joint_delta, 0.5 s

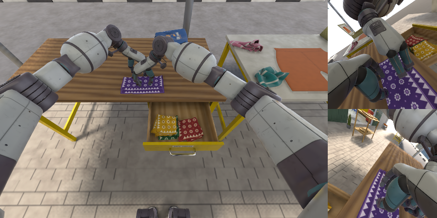R joints 85 17 -64 76 82 -68 -43, 761 116 856, 1 0 -100, 0 100 0, 38, tips 21 29 153, 30 87 155, 6 87 154. L joints 90 31 -64 61 100 -74 -66, 852 154 855, -2 0 -100, -6 100 0, 37, tips 21 -29 153, 30 -87 155, 6 -87 155. Torso joints 462. Base. Head 0 56. Camera 197 0 1409, 56 0 -83, 0 -100 0

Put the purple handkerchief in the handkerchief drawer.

R495474495471494508477501t500500500i500500500m500500500 L493481498485496498486501t500500500i500500500m500500500 B500500500 E500500
